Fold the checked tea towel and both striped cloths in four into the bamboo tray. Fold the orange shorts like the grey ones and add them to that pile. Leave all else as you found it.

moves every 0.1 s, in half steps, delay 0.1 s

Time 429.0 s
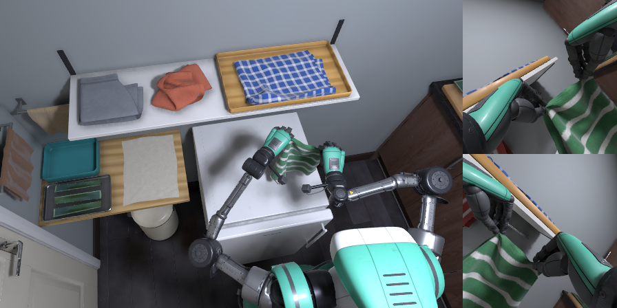C562 R594759396505567574500426567000t515538626i521550626m504548626r487547621l472549610e677742357 L564759408546567558454574451000t514458624i521446627m504450624r488453621l472451609e489780304

R482536518500516500500 L492534530500516500500
R481532520500512500500 L492530533500514500500
R482528527500510500500e465508506 L490528534500510500500
R480526532498508501500 L486524536501508502500
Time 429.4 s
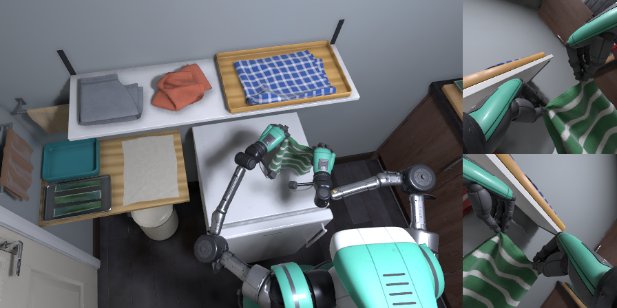C562 R591767399514567573508426567000t515538626i521550626m504548626r487547621l472549610e667746360 L563766414553567553450574456000t514458624i521446626m504450624r488453621l472451609e495786309

R480520536498506501500 L483522539
R481518538498504501500 L484518541498504501500
R481518534499502503500 L485518538496504502500
R481522525497502504500 L485520534
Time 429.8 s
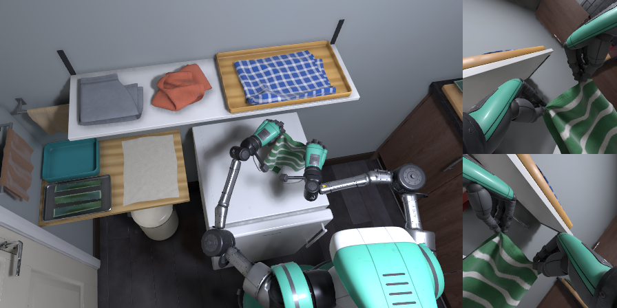C562 R587772407518568571511427567000t515538626i521550626m504548626r487547621l472549610e660748361 L560771422555567550447574458000t514458624i521446626m504450624r488453621l472451609e500788315

R481530511495502503500 L482526522497502504500
R480536501493500503500e479514501 L478534510495500504500e501496502
R480536492494500505500 L479534497494500505500
R481534485494500505500 L479536488492500506500
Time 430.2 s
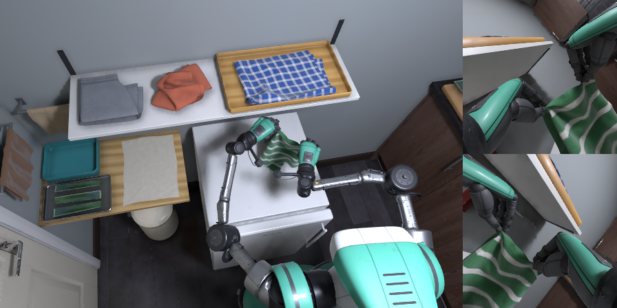C562 R583778410517571569514429569000t515538626i521550626m504548626r487547621l472549610e656752361 L556777427554570547445572457000t514458624i521446626m504450624r488453621l472451609e504788318

R483534479494500505500 L482536482491500504500
R484532477493500503500 L483534479491500504500
R482532477493500503500 L484534477494500505500
R482532477493500503500 L482534476494500505500
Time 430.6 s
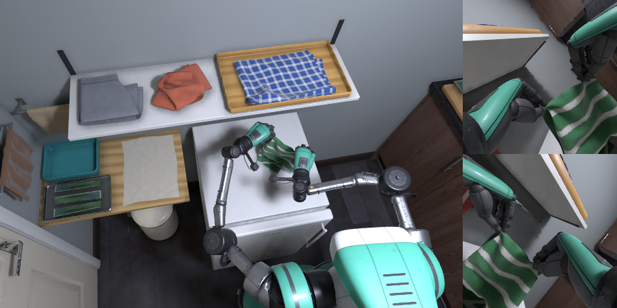C562 R579786406515574565516433573000t515538626i521550626m504548626r487547621l472549610e653756361 L552785424552574543443567453000t514458624i521446626m504450624r488453621l472451609e501789315

R484532477494500505500 L482532476493500503500
R483530475495500504500e484514499 L483530475495500503500
R482530473495500503500e481512498 L483532475495500503500
R482530473495500503500e479514497 L482532473495502503500
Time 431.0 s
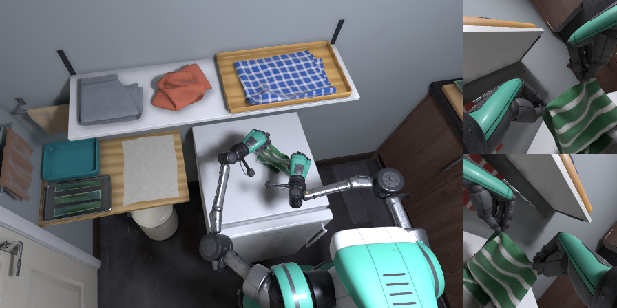C562 R575793401512578562518437575000t515538626i521550626m504548626r487547621l472549610e649760361 L548792418549577540441563450000t514458624i521446626m504450624r488453621l472451609e498791310

R482530471 L482530471495502503500
R483530470496500502500 L483528470496500502500
R483528470496500502500 L483528470496500502500
R484528472495500503500e480510496 L483528470496500502500
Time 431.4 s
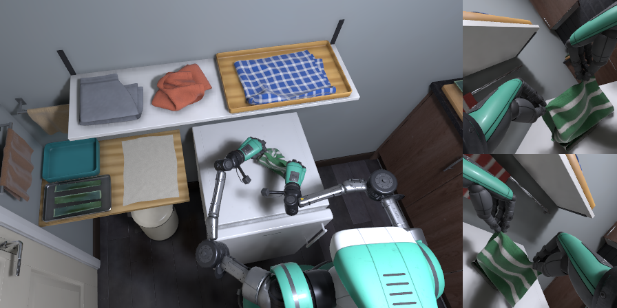C562 R571799395511580560519439577000t515538626i521550626m504548626r487547621l472549610e644763360 L544799413548580537440560448000t514458624i521446626m504450624r488453621l472451609e494793304

R483528470e478496495 L483528470495500504500
R483526470496500502500e475490494 L482528471
R483526470496500502500e472490493 L483528470496502502500
R483528470496500502500e474494492 L483530470496500502500
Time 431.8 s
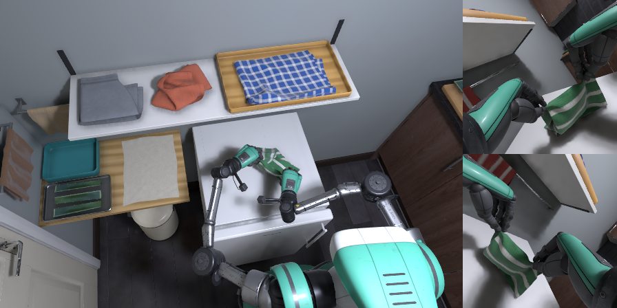C562 R568805389510581557520442579000t515538626i521550626m504548626r487547621l472549610e640764359 L541805406546581535438558447000t514458624i521446626m504450624r488453621l472451609e491794298

R483528470496500502500e474498492 L483528470495500503500
R482526471495500504500e473500491 L482528471e485494469
R484530472e473504491 L483530470496500502500
R482528473496500502500e475506490 L483528470496500502500
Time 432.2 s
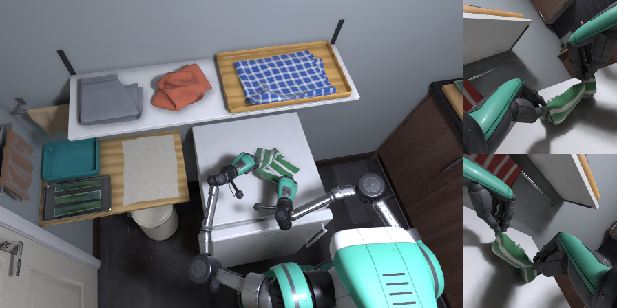C562 R564812383508583555521444580000t515538626i521550626m504548626r487547621l472549610e634763358 L537811400545583532438555445000t514458624i521446626m504450624r488453621l472451609e488794291

R483530470496500502500e475510490 L483530470496502502500
R483528470496500502500i499494498e474510488 L482528471496500502500
R483528470496500502500e474510488 L482530471496500502500
R482526473496500502500e477510489 L482526473496500502500
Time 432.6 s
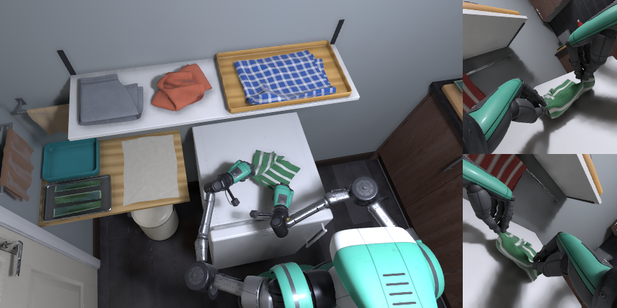C562 R560818377507584553522446582000t515538626i521550626m504548626r487547621l472549610e628765355 L533818394544584530437553444000t514458624i521446626m504450624r488453621l472451609e486794285

R489516483 L491518482
L497504495498500501500
hold
hold
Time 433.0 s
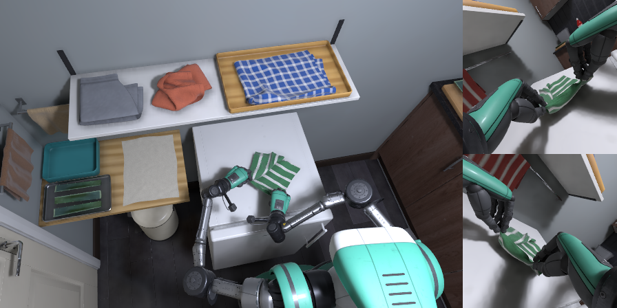C562 R558821373507585552522448582000t515538626i521551626m504548626r487547621l472549610e625766354 L531821390544585529437552443000t514458624i521446626m504450624r488453621l472451609e485793282

R492512488498500501500 L492512488
R484524477496500502500 L484524477498500501500
R481528469496500502500e478514486 L481530469497500504500
R483526470e477510484 L483528468
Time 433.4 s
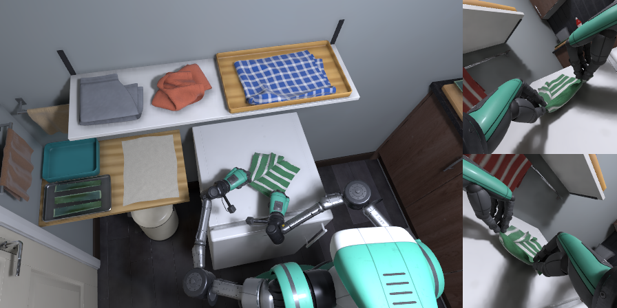C562 R557824371506586551523449583000t515538626i521551626m504548626r487547621l472549610e623768353 L529824388543586528436551442000t514458624i521446626m504450624r488453621l472451609e485793280

R485524474498500501500e480512485 L485524474496500502500
R490520478496500502500 L488520479
R491516486 L490516485
R493510490 L492512488498500501500
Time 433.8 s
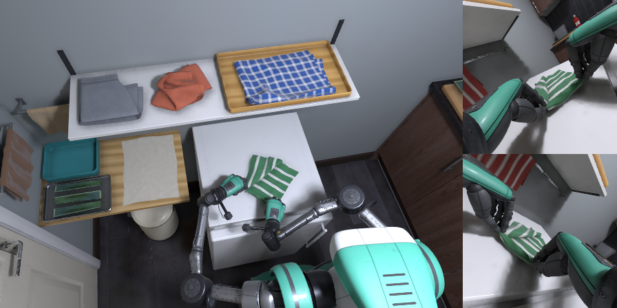C562 R553829365505587549523451584000t515538626i521551626m504548626r487547621l472549610e619771350 L526829382542587527436549441000t514458624i521446626m504450624r488453621l472451609e483792275

R497506493
hold
hold
hold
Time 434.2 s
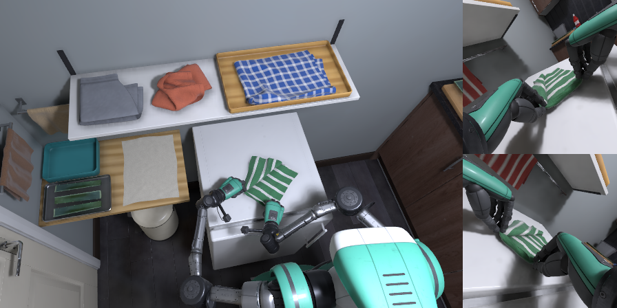C562 R552831364505587549523451584000t515538626i521551626m504548626r487547621l472549610e618772349 L525831381541587526435548441000t514458624i521446626m504450624r488453621l472451609e483792274

Rm500496497 Lt502490497
R500498500t501508497i500501500m500502499r500506501l499506501 Lt502497499i500503499m500495501r499494501l499494501
Rt500494499i500512500m500516501r499517502l498513501 Lt501510500i500491500m500487501r499486501l498485501
Rt500484499i500519500m500519500r499521501l500523500 Lt501519500i500484500m500483501r499477501l499478500
Rt500482500i500519499r501514500l501519499 Lt501520500i499482500m500486500r500484500l501482499
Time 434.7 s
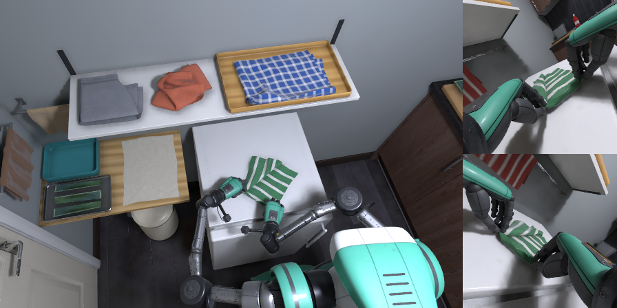C562 R552831364505587549523451584004t515538624i521556626m504557626r487558623l471558610e618772349 L525831381541587526435548441004t515462624i521443626m504442625r487444622l471441611e483792274

Ri500512499m500511499r501509499l502511499 Lt500513500i500489499m500490500r501491499l502489499
Rr501506499l501505499 Lm500494500r501495499l502495499
Rt500499500
Rl500501500
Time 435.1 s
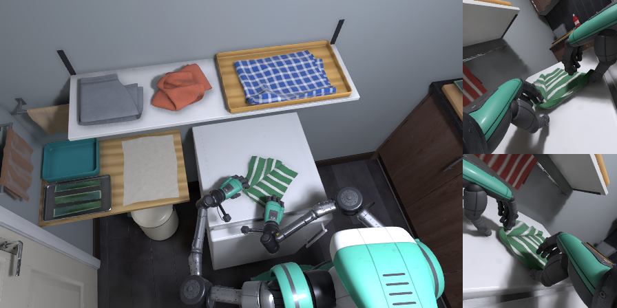C562 R552831364505587549523451584035t515522625i521572625m504571626r487571622l472574609e618772349 L525831381541587526435548441034t515478624i521429625m504429625r488430622l473426609e483792274

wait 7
R498492496499500503500t500496500i500504500m500503500r500503500l500504500 L500490496t500503500i500496500m500497500r500496500l500496500
R499484494497498504500e502484504 L499480494498500501500
R500472491495498504500e503472505 L497468490495500503500l500497500
R500464491493498503500r500501500e506470508 L497458488494498505500
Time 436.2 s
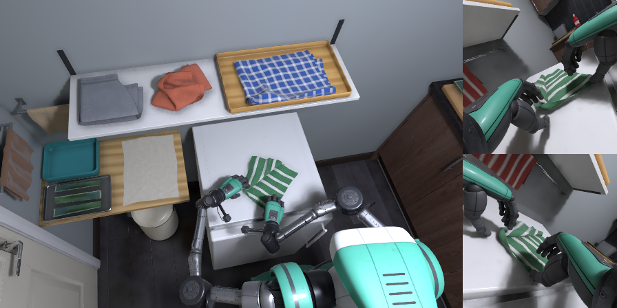C562 R552829363504587548524452585040t515519625i521575625m504574626r487575622l472577610e618771349 L525829380541587526435548441040t515480624i521426625m504426625r488425622l473423609e482790273

R504454494491496504500e521476516 L498448492490492507500
R511448499487492506500e538484524 L502444495486484509500
R525454510486486507500e562490532 L508452498486478509500
R536462520487482506500e580494537 L511466499487474506500
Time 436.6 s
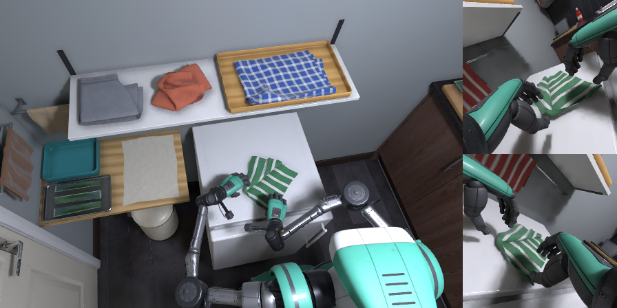C562 R553820362499591542522459588042t515518625i521576625m504575626r487576622l472578609e623766353 L524819378536591521437540434041t515481624i521425625m504425625r488424622l473422609e479782271

R543470524488478503500e585482534 L513476500489472505500
R542476527488476503500e587472529 L513480500489470505500
R541480529489476501500e588470522 L514482498491470504500
R542482531489476501500 L514484498493470503500
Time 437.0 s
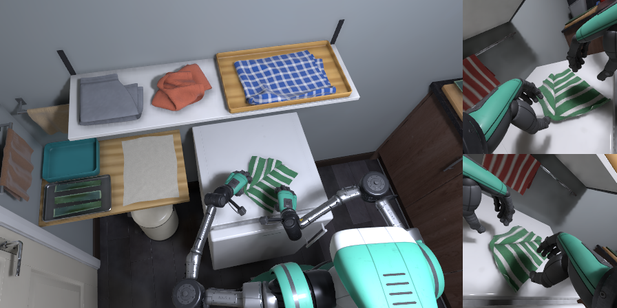C562 R560814366490594533509468594042t515518625i521576625m504575626r487576622l472578609e640762360 L526813378527594520450531419041t515481624i521425625m504425625r488424622l473422609e478775269

R540484532491476500500 L515484495493468503500
R540486532490476498500 L517488494491468504500
R538490533490476498500 L517490494493468503500
R534492534492476497500e581502494 L517492494492468502500
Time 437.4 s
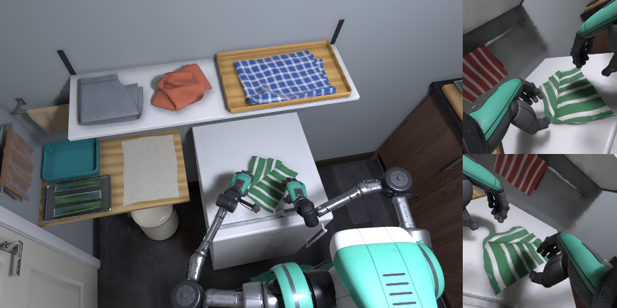C562 R569811372485596524492475596042t515518625i521576625m504575626r487576622l472578609e659758362 L529811377520596520469525408041t515481624i521425625m504425625r488424622l473422609e477773269

R531494536493474499500 L517494494492468502500
R528496535493474499500 L518496491494470501500
R527498533494474496500 L520498490495470503500
R525498534494476496500 L520500490495468503500
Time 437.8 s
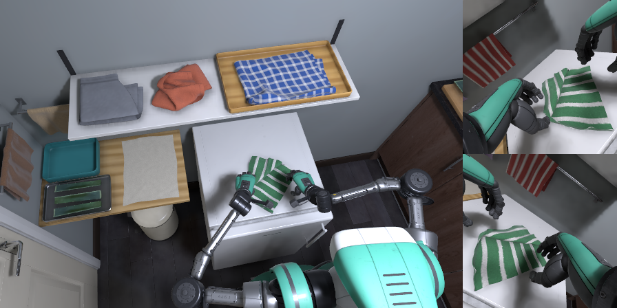C562 R575810380483597515474481595042t515518625i521576625m504575626r487576622l472578609e675759360 L532810376514597519490520403041t515481624i521425625m504425625r488424622l473422609e478775271

R522500536494476496500 L520500490494468501500
R520500537496474495500 L521500488491468500500
R519500535496474495500 L523500487492468502500
R517500534496474497500 L525500488494470501500
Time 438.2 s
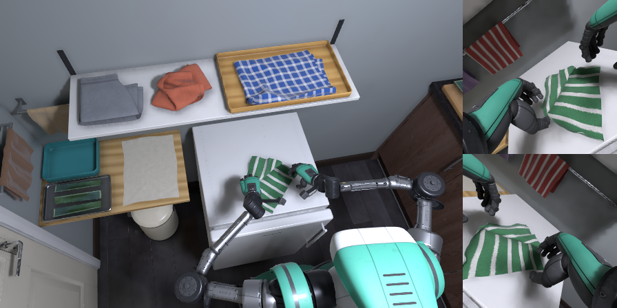C562 R580810387484598508456486589042t515518625i521576625m504575626r487576622l472578609e684758357 L536810373509598517513516402041t515481624i521425625m504425625r488424622l473422609e479780277

R515500535496474497500e518492491 L528500489494470501500
R512502534496474495500 L528502489494468501500
R511502532497474495500 L528502489494468501500
R509504531498474496500 L528502489494470501500
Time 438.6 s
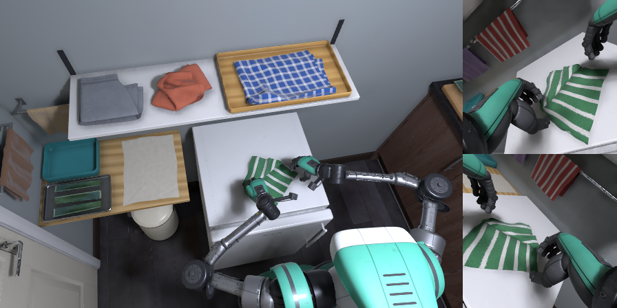C562 R583810394486599502440489579042t515518625i521576625m504575626r487576622l472578609e689757355 L542810371505599514535512407041t515481624i521425625m504425625r488424622l473422609e484788288

R507502532499474498500 L530502488494470501500
R506502530499474498500 L531504487496468500500
R503504530500474496500 L534506488496468500500e539512559
R502504528500474496500 L536506492496470500500e521462566
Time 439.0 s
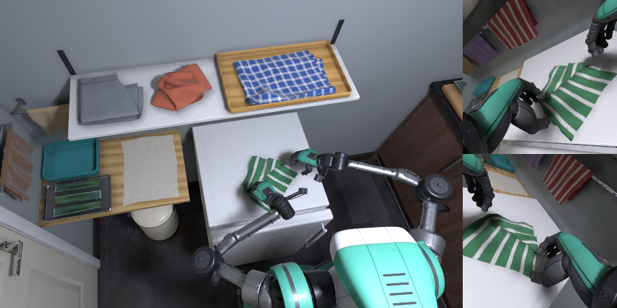C562 R585810400488599499426492567042t515518625i521576625m504575626r487576622l472578609e689758355 L548810368502599512555508417041t515481624i521425625m504425625r488424622l473422609e492794299

R501504524501476497500 L532504493496474502500e504418564
R501504520502480499500 L523502493498478501500e501406553
R498504514502486499500 L517502494498482501500e505426538
R497502508502490499500 L513504496497488499500e509450527
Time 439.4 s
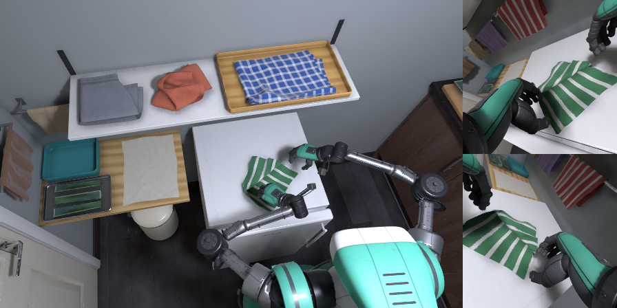C562 R585812406490600497415493552042t515518625i521576625m504575626r487576622l472578609e685760357 L555812366499599510571508430041t515481624i521425625m504425625r488424622l473422609e495778314

L508500498497494499500e505474515
R500502500 L502500499e503492505
L500498500500500500500
hold
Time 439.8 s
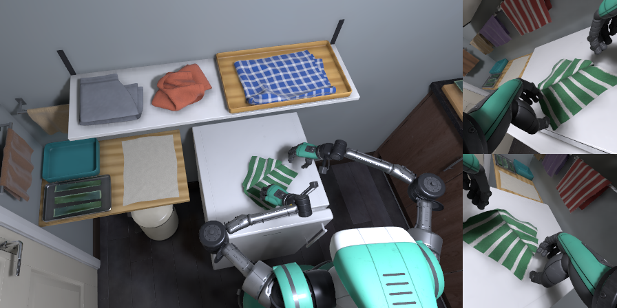C562 R585812407491600497413493549042t515518625i521576625m504575626r487576622l472578609e685761357 L556812366499600509574507434041t515481624i521425625m504425625r488424622l473422609e496775316

L499500498
R502504499 L500504500
R502508499 L500510500e497492499
R499516498 L502516499e498488501
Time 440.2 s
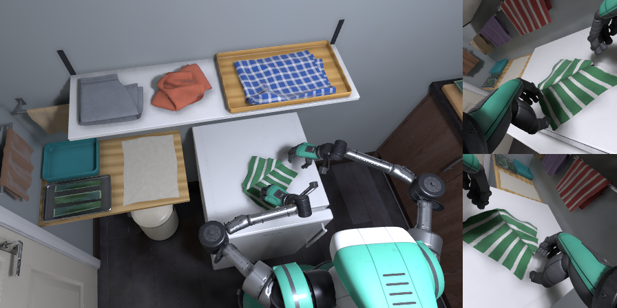C562 R585813407491600497413493549042t515518625i521576625m504575626r487576622l472578609e685761357 L556813366499600509574507433041t515481624i521425625m504425625r488424622l473422609e496775315

R499520498 L501518497e498488501
R500526496 L501524497500498500500e498490501
R500528496 L502528499e499488503
R500530496499500498500 L502532499e501496502
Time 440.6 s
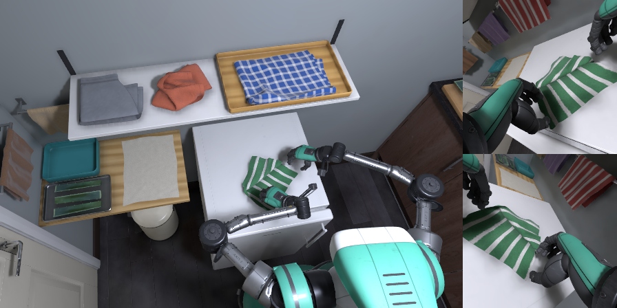C562 R585817406491600497413493549042t515518625i521576625m504575626r487576622l472578609e685762357 L556817366499600509575507434041t515481624i521425625m504425625r488424622l473422609e496772316

R501532497 L501532497499500498500
R499532498 L501532497
R498532496 L501532497499498498500
R500532496e496506502 L504532498
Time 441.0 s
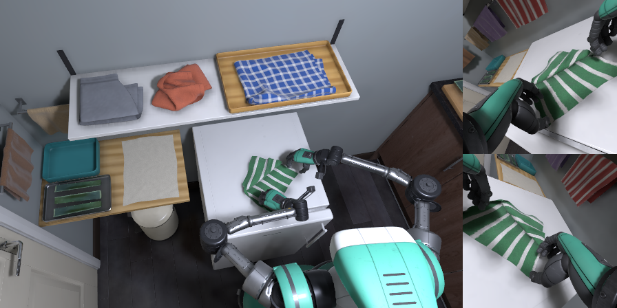C562 R585824406492600497413494549042t515518625i521576625m504575626r487576622l472578609e684765357 L556824366500600509575506434041t515481624i521425625m504425625r488424622l473422609e496773315

R500530496 L504530498
R501526497 L502528499
R498522496 L501522497
R499516498 L502516499
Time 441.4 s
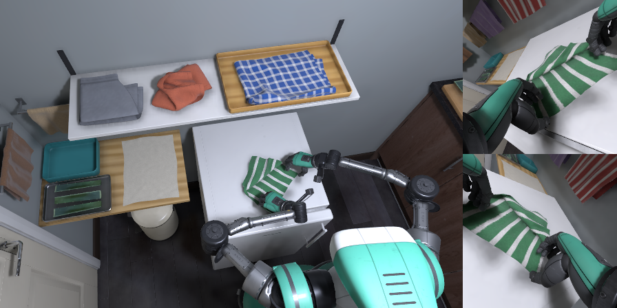C562 R585830405492600497413494549042t515518625i521576625m504575626r487576622l472578609e684767357 L557830365500600509576506435041t515481624i521425625m504425625r488424622l473422609e496776315

R501512497500498500500 L502512499
R502506499
hold
hold
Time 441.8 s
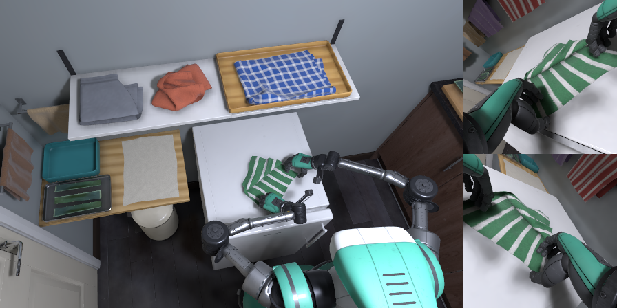C562 R585832405492600497413494549042t515518625i521576625m504575626r487576622l472578609e684768357 L557833365500600509576506435041t515481624i521425625m504425625r488424622l473422609e497778315

R500500500
hold
R500502500 L500502500
R500504500 L500504500
R499506498 L500506500
R499506498 L500506500
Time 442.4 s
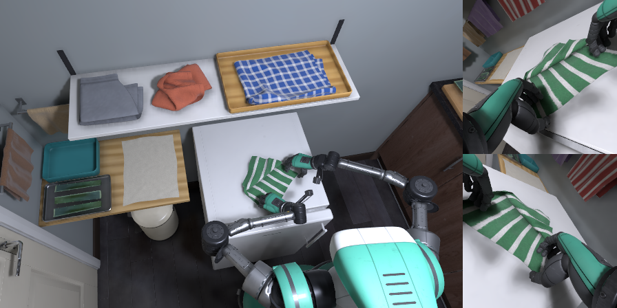C562 R585833405492600497413494549042t515518625i521576625m504575626r487576622l472578609e683768357 L557833365500600509576506435041t515481624i521425625m504425625r488424622l473422609e497778315

R499506498 L500506500
R500506500 L500506500
R500508500 L500506500
L500508500500498500500
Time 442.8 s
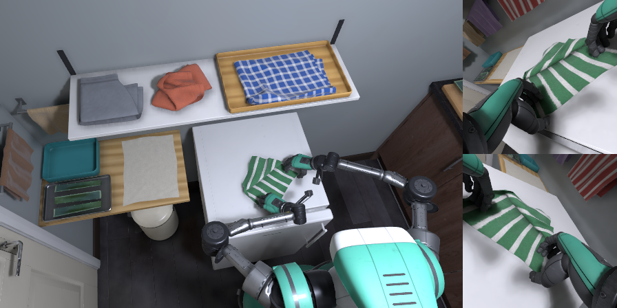C562 R585834405492600497413494549042t515518625i521576625m504575626r487576622l472578609e683769357 L557834365500600509575506435041t515481624i521425625m504425625r488424622l473422609e497778315

hold
L498506501t501502501
L498506501500500500500
R500508500t500501500
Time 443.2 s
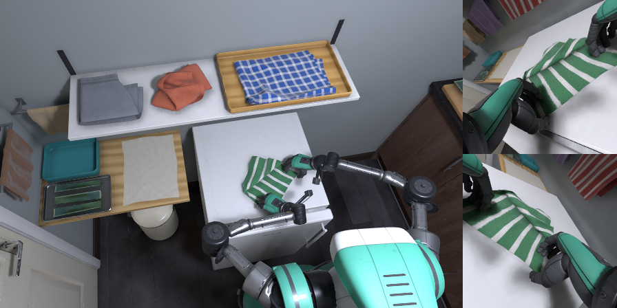C562 R585834405492600497413494549042t515518625i521576625m504575626r487576622l472578609e683769357 L557834365501600509576505435041t514481624i521425625m504425625r488424622l473422609e497779315

Rt500504500i500498500m500496500r500497500l500498500 Lt501498501i500503500m500503500r500503500l500503500
Rt500506500i500495500m500494500r500495500l500496500 Lt501496500i500505500m500505500r500505500l500505500
Rr500495500l500496500 Lt501495500i500505500m500505500r500505500l500505500
Rt500506500i500495500m500494500r500495500l500496500 Lt501495500i500505500m500505500r500505500l500505500
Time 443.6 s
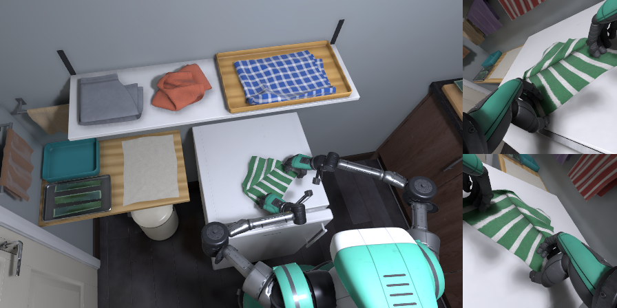C562 R585834404492600497413495549036t515520625i521572625m504570626r487571622l472575609e683769357 L557834365501600509576505435035t514479625i521429625m504429625r488428622l473426609e497779315

Rt500506500i500496500m500494500r500495500l500496500 Lt501495500i500505500m500505500r500505500l500505500
Rt500506500i500496500m500494500r500495500l500495500 L496506502t501494500i500505500m500505500r500505500l500505500
Rt500506499i500495500m500494499r500495500l500495500 Lt501494500i500505500m500505500r500505500l500505500
R498506501t500507499i500495500m500494499r500495500l500494500 Lt500493500i500505500m500505500r500505500l500505500
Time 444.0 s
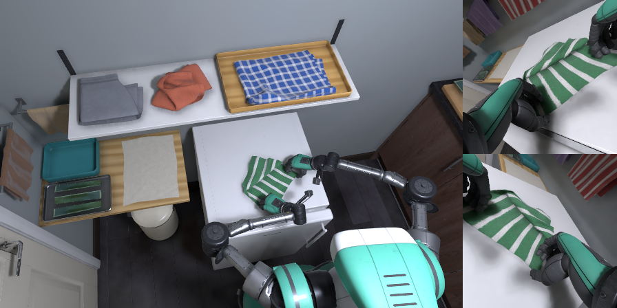C562 R585834404492600497413495549028t515523625i521567625m504564626r487566622l472570609e683769357 L557834365501600509576505435028t515477625i521434625m504434625r488434622l473432609e497779315

Ri500495500m500494500r500495500l501494500 Lt500493500i500505500m500505500r500505500l500505500
Rt500505500i500495500r500495500l501494500 Lt500492499i500505500m500505500r500505500l500505500
R500506500t500504500i500495500m500495500r500495500l500494500 Lt500492499i500505500m500505500r500505500l500505500
Rt500504500i500495500m500495500r500495500l500494500 Lt500492499i500506500m500505500r500505500l500505500
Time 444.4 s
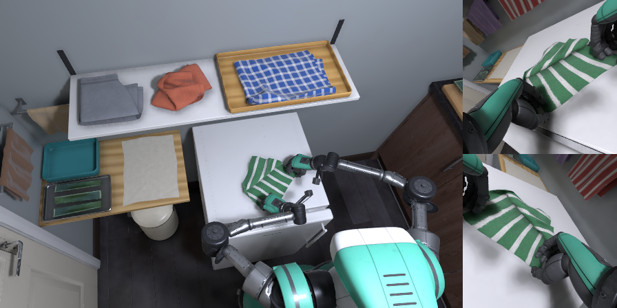C562 R585834405492600497413494549016t515529624i521561625m504557625r487560622l473563610e683769357 L557834365501600509576505435016t515471625i521440626m504441625r488440622l472438609e497779315

R500508500t500505500i500495500m500495500r500495500l500494500 L498504501i500506500m500505500r500505500l500505500
Rt500506500i500495500m500495500r500495500l500494500 Lt500495500i500506500m500505500r500505500l500505500
Rt499506500i500495500m500495500r500495500l500494500 L498506501t500495500i500506499m500505500r500505500l500505500
Rt499506500i500494500m500495500r500495500l500494500 Lt500495500i500506499m500505500r500505500l500505500
